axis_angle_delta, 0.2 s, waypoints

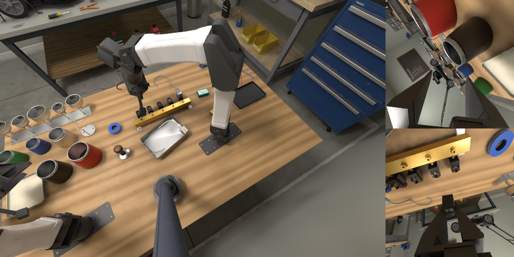R 376 -93 945, 54 1 -84, 12 99 9, 21. L 302 356 931, 72 -53 -45, 13 74 -66, 75. Camera -107 -36 1446, 39 -26 -88, -56 -83 0

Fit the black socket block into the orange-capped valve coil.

right position: 0.0 -0.1 0.2; gripper: 1.1
left position: 0.0 0.0 0.0
